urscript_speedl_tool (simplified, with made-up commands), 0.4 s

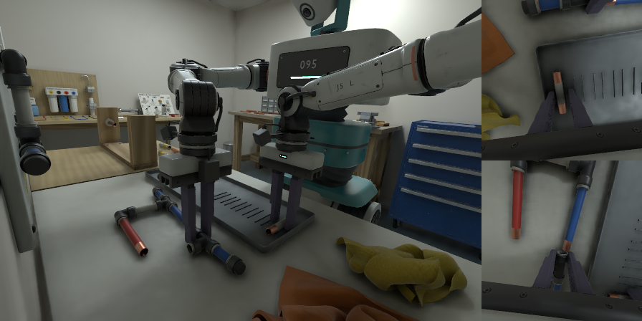R -70 266 389, 2 100 -3, 72 1 70, 25. L 108 261 453, 0 100 0, -70 0 71, 29. Base. Camera 282, 1 27 96, 100 -5 0

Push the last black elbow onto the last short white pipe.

right: speedl(in_tool([0.000, 0.000, 0.001, 0.00, 0.02, 0.00]), a=5)
right: rq_move(181)
left: speedl(in_tool([0.000, 0.000, 0.000, 0.00, 0.00, 0.00]), a=5)
left: rq_move(254)
set_base([0.000, 0.000, 0.000])
